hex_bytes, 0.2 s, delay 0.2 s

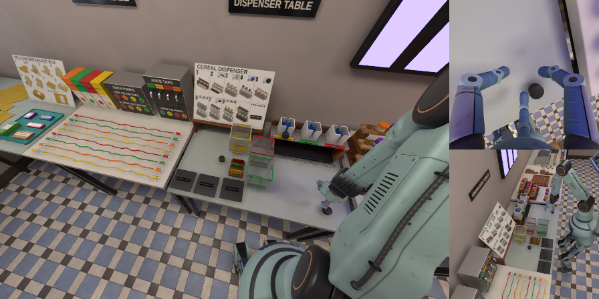R 476 693 234, 30 94 15, 43 0 -90, 56, tips 0 -36 147, 31 18 147, -31 18 147. Base. Camera 721, 0 81 59, 100 0 0

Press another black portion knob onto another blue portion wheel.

79E87D7D87ED6B28569AA800800800800800800800800800800800800
